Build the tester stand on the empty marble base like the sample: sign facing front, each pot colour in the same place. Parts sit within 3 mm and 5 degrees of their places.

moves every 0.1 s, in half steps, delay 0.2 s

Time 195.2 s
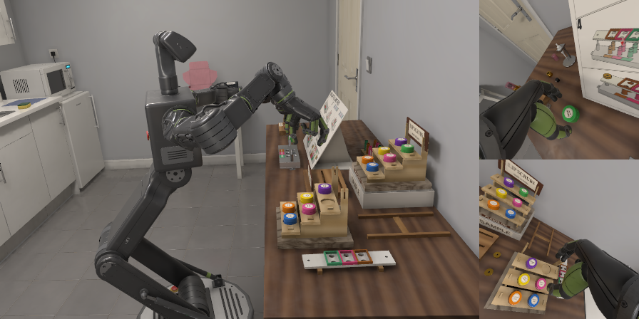C520 R546585530500600500598500479056t515511624i524582625m506583625r490540566l478539560e480560475 L561644754500600500435500424063t515492624i523414626m507415625r490460566l478461560e470584722

R502474480500464500500
R503474474500466498500
R505476468500468498500
R505482466500476500500
R505490466500486500500
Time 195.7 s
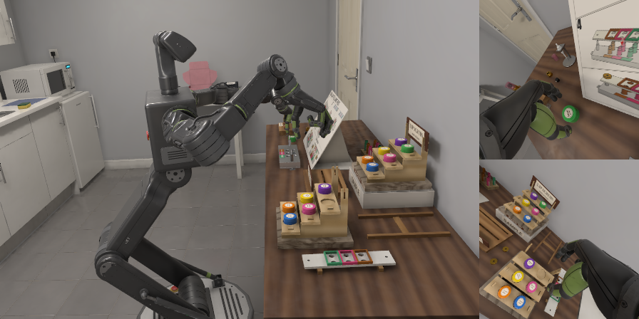C520 R547578524501600500599499511056t515511624i524582625m506583625r490540566l478539560e475565472 L561644754500600500435500424063t515492624i523414626m507415625r490460566l478461560e470584722

R502494478500494500500
hold
hold
hold
hold
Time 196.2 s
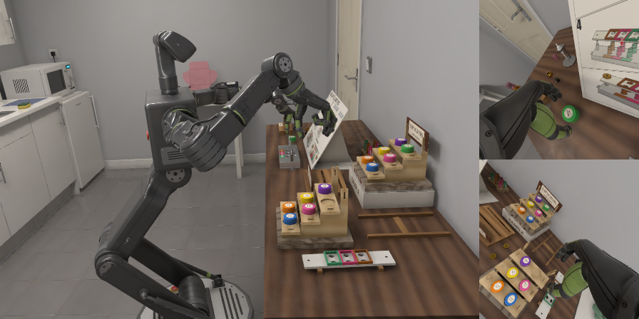C520 R548577519500600500598500518056t515511624i524582625m506583625r490540566l478539560e474567472 L561644754500600500435500424063t515492624i523414626m507415625r490460566l478461560e470584722

hold
R496498500
hold
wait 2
R498498500 L498520500t500495500i500504500m500505500
L500542502
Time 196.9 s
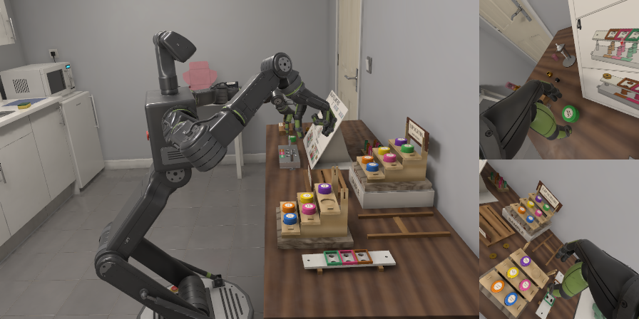C520 R548577519500600500598500518056t515511624i524582625m506583625r490540566l478539560e474567472 L561644754500600500435500424063t515492624i523414626m507415625r490460566l478461560e470584722

L500548502t500495500i500504500m500505500
L500538500t500496500i500504500m500505500
L498520500t500496500i500504500m500505500
Lt500496500i500505500m500505500
Lt500496500i500505500m500505500
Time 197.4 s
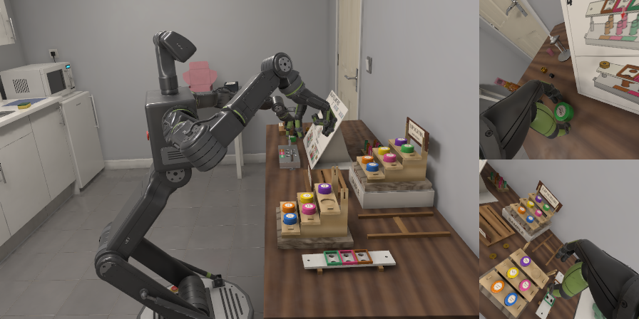C520 R548577520500600500598500518056t515511624i524582625m506583625r490540566l478539560e474567472 L562654754500600500435500424049t515485624i523421626m506423625r490460566l478461560e472589720

Lt500496500i500505500m500505500
L498498500t500496500i500506500m500505500
Lt500496500i500506500m500505500
Lt500501500i500506500m500500499
Lt500497499i500502499m500502499
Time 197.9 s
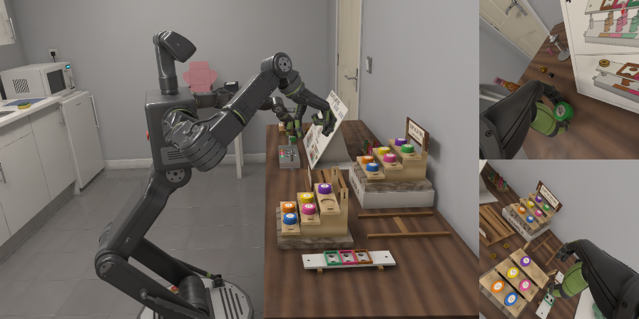C520 R548577520500600500598500518056t515511624i524582625m506583625r490540566l478539560e474567472 L562654754500600500435500424038t515481625i523428626m506429626r490460566l478461560e471589720

Lt501490499i500503499m500504499r500500498l501500498
Lt501487498i500503499m500505499r500500497
Li500504499r500500497l501500497
Li499506499m500506499r500500497
L498494500t501489498r500500497l501500497
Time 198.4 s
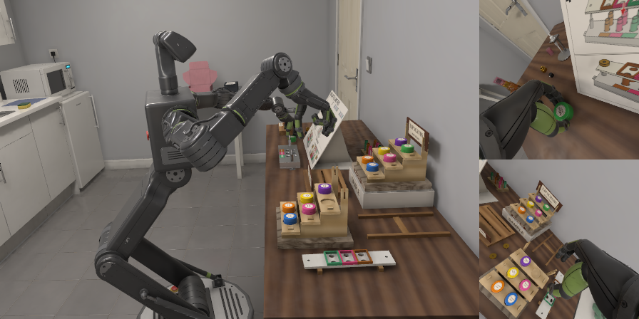C520 R548577519500600500598500518056t515511624i524582625m506583625r490540566l478539560e474567472 L562654754500600500435500424036t515480624i524429625m507430625r490460563l479461557e471589720

L498474498r500500497
L498448498500502500500t501488498m499506498r500500497l500500498
L498422494500510500500r500500497l500500498
L496408486500518500500l500499498e480458518
L496406476500528500500t501487498i499507499m500506498r500499498
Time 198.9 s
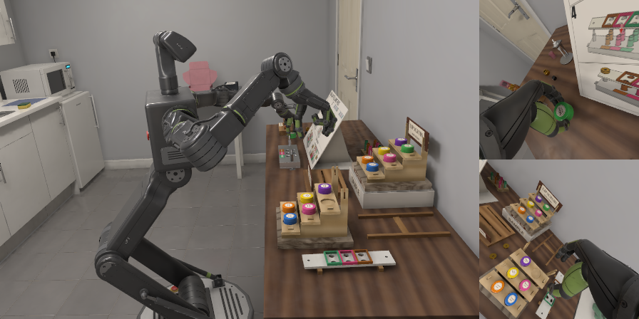C520 R548577520500600500598500518056t515511624i524582625m506583625r490540566l478539560e474567472 L562645754500600500433500426035t515480624i524429626m506430625r491460559l479461554e469585722

L495412470500534500500l500499499
L495418462500536500500l500499499
L495424454500536500500r499499499
L493432444500536500500t500485497m500507498l500499499
R498498500 L493436438498536500500i499507498r499499499
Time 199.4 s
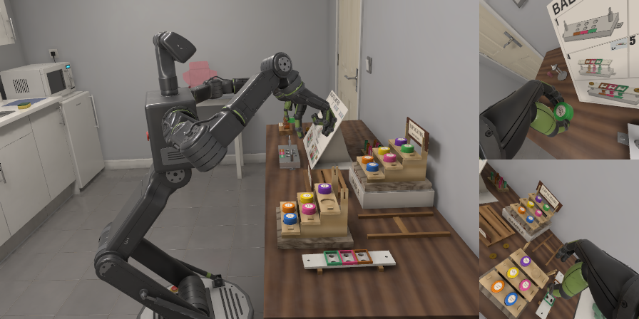C520 R548577520500600500598500518056t515511624i524582625m506583625r490540566l478539560e475567472 L561622745500600501414501449035t515480624i523430626m506430625r490459557l479459552e463577726

L493444432498536500500r500498499
L493450428500534500500t501485497
L492456422500534500500e494486502
L492464420498536500500e498482500
L494468418498536500500e502490498
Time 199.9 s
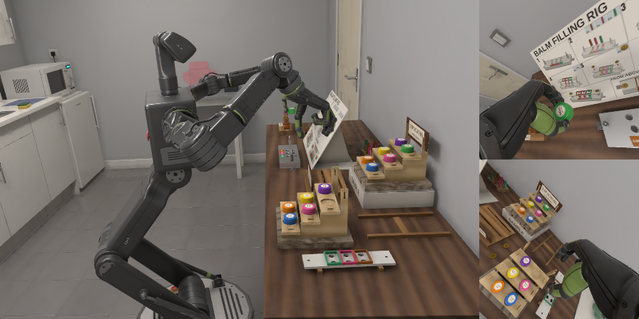C520 R548577520500600500598500518056t515511624i524582625m506583625r490540566l478539560e474567472 L559607726500600501402501480035t515480624i523430625m506430625r490457556l478459551e460573727

L492476416500536500500e508496496
L492476414500536500500
L492480414500536500500
L492484414498536500500
L492490414498536500500
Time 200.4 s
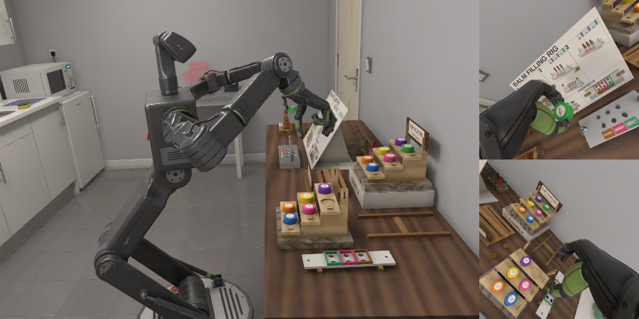C520 R548577520500600500598500518056t515511624i524582625m506583625r490540566l478539560e475567472 L557601703501600501401501514035t515480624i523430625m506430625r490457556l478459551e461571727

L492492414500534500500
L492494410500534500500
L492498410500530500500e528496485
L492506418500522500500e526492485
L493518442498512500500e520502488
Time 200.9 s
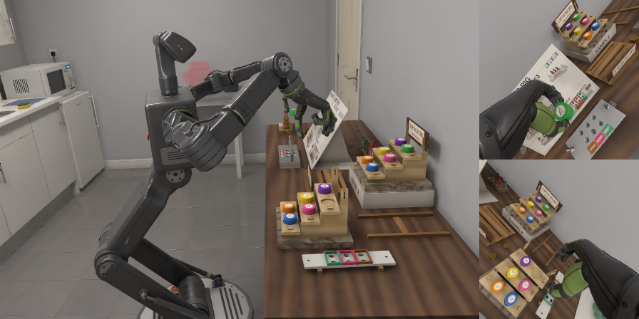C520 R548577520500600500598500518056t515511624i524582625m506583625r490540566l478539560e475567472 L555600679501600501410500544035t515480624i523430625m506430625r490457556l478459551e468571723

L495528470498506500500
L498518490
L498504500
hold
hold
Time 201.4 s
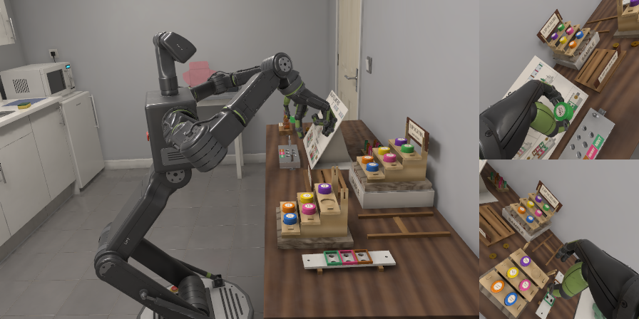C520 R548577519500600500598500518056t515511624i524582625m506583625r490540566l478539560e475567472 L555604670501600500414501550035t515480624i523430625m506430625r490457556l478459551e470572722

hold
hold
Lm500508497
L498498504
hold
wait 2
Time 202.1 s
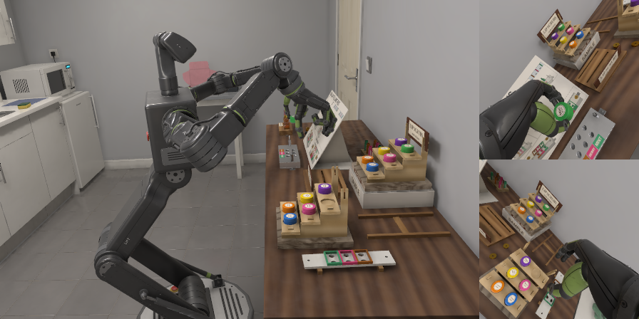C520 R548577519500600500598500518056t515511624i524582625m506583625r490540566l478539560e475567472 L555604671501600500413501550035t515480624i523430625m506431625r490457556l478459551e470572722

B500498497
B500493487
B500486472
B499479457
B498472446
L496496490502500500500 B498467438
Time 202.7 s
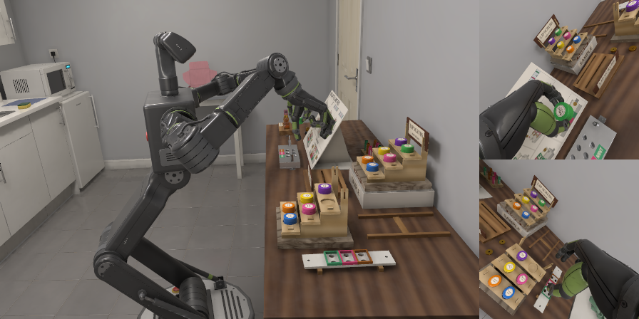C520 R543577507500600500599500510056t515511624i524582625m506583625r490540566l478539560e466567463 L561604657501600499417501556035t515480624i523430625m506431625r490457556l478459551e481572713

L496496496 B498464431
B497464427
B497464428
B498466432
B498469438
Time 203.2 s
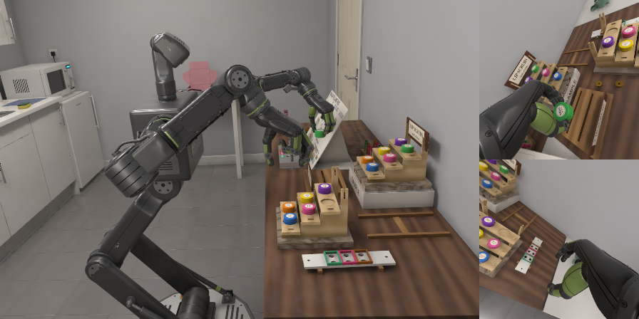C520 R516577460500600500599500485056t515511624i524582625m506583625r490540566l478539560e431567440 L572604601501600500435500576035t515480624i523430625m506431625r490457556l478459551e509572678

B498473447
B499479459
B500486473
B500494487
hold
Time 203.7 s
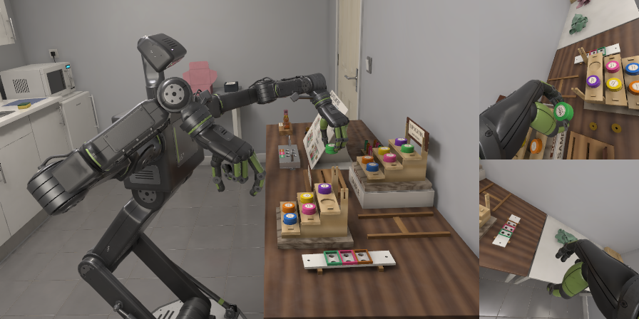C520 R491577434501600501594499467056t515511624i524582625m506583625r490540566l478539560e404567429 L571604562501600500449500586035t515480624i523430625m506431625r490457556l478459551e524572649

hold
hold
hold
hold
hold
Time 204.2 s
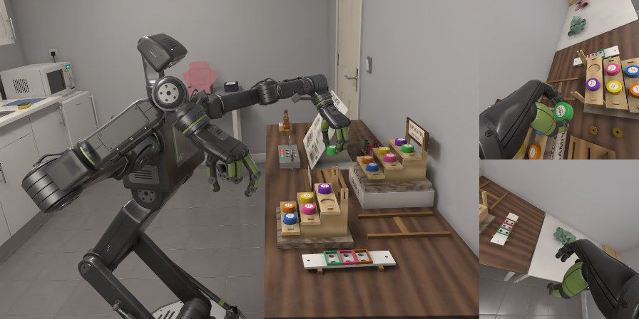C520 R491577434500600500594500467056t515511624i524582625m506583625r490540566l478539560e403567429 L572604562501600500450501586035t515480624i523430625m506431625r490457556l478459551e524572648

hold
hold
L496480492500502500500
L490464476500506500500
L481468446500516500500
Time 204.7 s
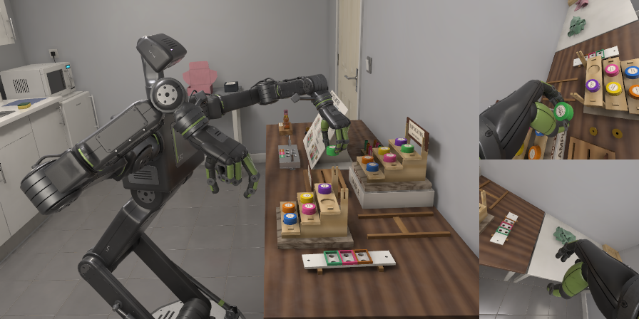C520 R491577434500600500594500467056t515511624i524582625m506583625r490540566l478539560e403567429 L572603561501600500450500587035t515480624i523430625m506431625r490457556l478459551e524571648

L476484421500526500500
L472500411500532498500
L470508407500534498500e526500425
L470516407500534500500e522502422
L470524413500534500500
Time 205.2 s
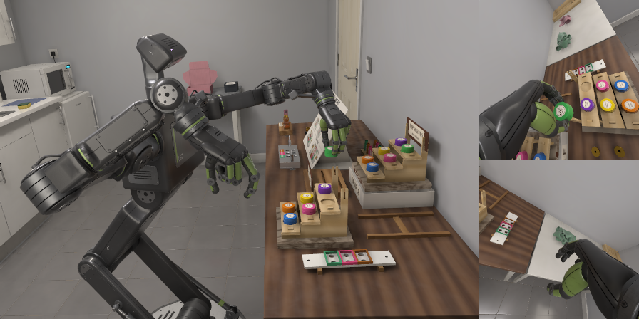C520 R491577434500600500594500467056t515511624i524582625m506583625r490540566l478539560e403567429 L565600540501600500472500596035t515480624i523430625m506431625r490457556l478459551e531570632

L474542421500534500500
L477558432500532498500
L483568452498528498500
L489572470498522500500
L494560488500512500500
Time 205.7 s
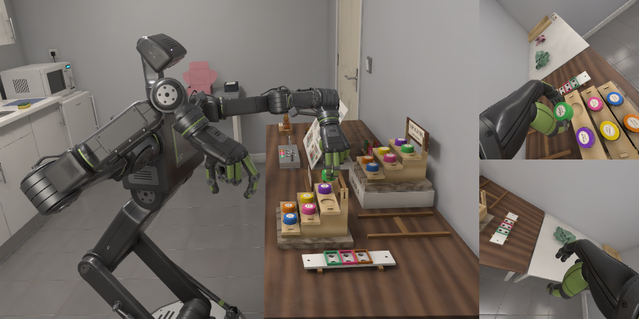C520 R491577434501600500594500467056t515511624i524582625m506583625r490540566l478539560e403567429 L559613520502600501502499600035t515480624i523430625m506431625r490457556l478459551e534577613

L496542498e500516492
L498520504
hold
L500498502498500500500
hold
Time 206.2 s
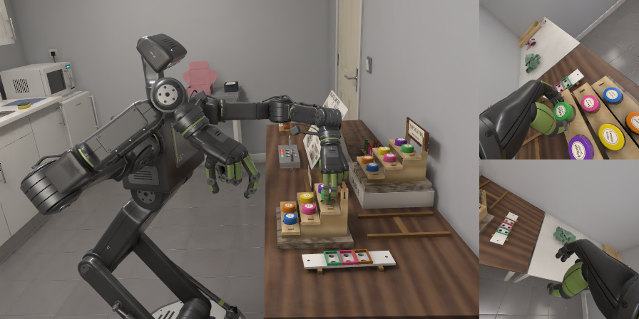C520 R491577434501600500594500467056t515511624i524582625m506583625r490540566l478539560e403567429 L558623518502600501507499600035t515480624i523430625m506431625r490457556l478459551e534582612

hold
hold
L498500502t500485497m501508497
L498506502500502500500
L498508502
L498508502
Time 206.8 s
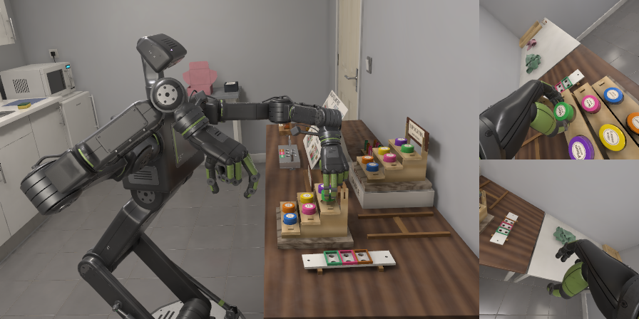C520 R491577434501600500594500467056t515511624i524582625m506583625r490540566l478539560e403567429 L558624518502600500508500600035t515480624i523430625m507430625r490457556l478459551e534583611

L498506502
L498506502
L500504502
L500504504
L498504504
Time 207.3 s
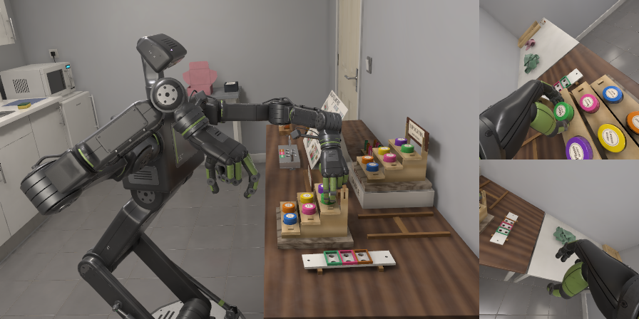C520 R491577434501600500594500467056t515511624i524582625m506583625r490540566l478539560e403567429 L558626518501600500509500600035t514480624i523430625m507430625r490457556l478459551e534584611

L498504502
hold
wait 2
Lt501492499i500503500m500504499
Lt500499500i500500501m500501500
Lt500502500i500498500m500498500
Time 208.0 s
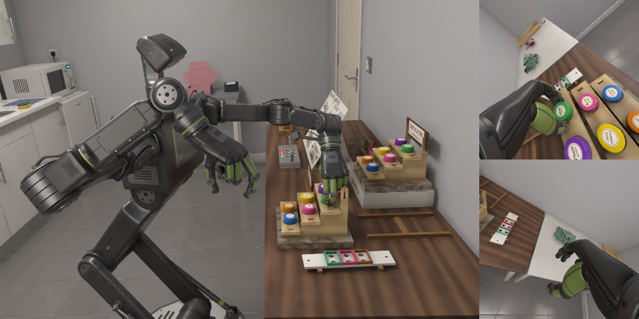C520 R491577434501600500594500467056t515511624i524582625m506583625r490540566l478539560e403567429 L558627518502600500509500600037t514482625i524429626m507430625r490457556l478459551e534585611

Lt500504500i500496500m500496500
Lt500509500i500488499m500488500r500501502l500501501
Li500490500r500503503l501503503
Lt501504500m499493500r500501505l500502505
Lt501500500r500501503
L500484504r500500502l500500502
L500460504t500499500r500500502l501500502
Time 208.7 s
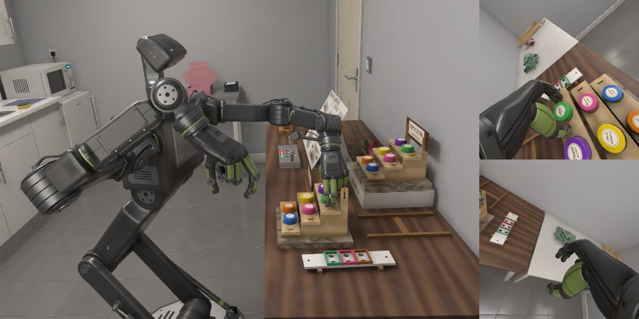C520 R491577434500600500594500467056t515511624i524582625m506583625r490540566l478539560e403567429 L558627518501600500509500600057t515490625i524418626m507418625r490459560l478461555e534585611

L500434512500496500500r500500502
L499416528500490500500r500500502
Re498500500 L499420550500482500500r500500502l500500502e497454548
L499436568498472500500r500500502
L500458580498464500500r500500502l500500502
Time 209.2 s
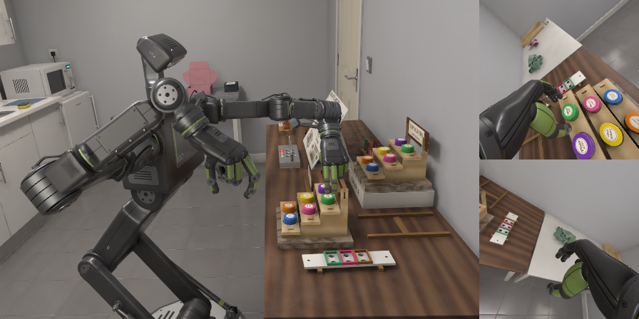C520 R491577434501600500594500467056t515511624i524582625m506583625r490540566l478539560e403567429 L558613521502600500503500600056t515489625i524418626m506418625r490459563l479461557e534576617

L500474582500462502500
L500484580500464502500r500501501
L500490580500464500500
L500494582500464500500
L500496584500464500500e467492571
